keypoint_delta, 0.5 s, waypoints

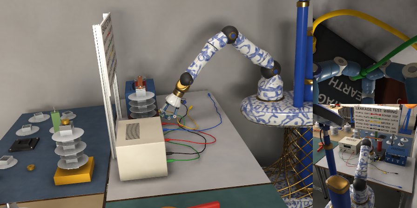R -27 741 1817, -57 82 -1, 14 9 -99, 6, tips 0 -15 134, 7 5 132, -3 7 131. Base. Camera 787, -3 34 94, 100 9 0

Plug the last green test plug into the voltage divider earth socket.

R490499498499501494498500503t500519487i481488482m514486482 B500500500
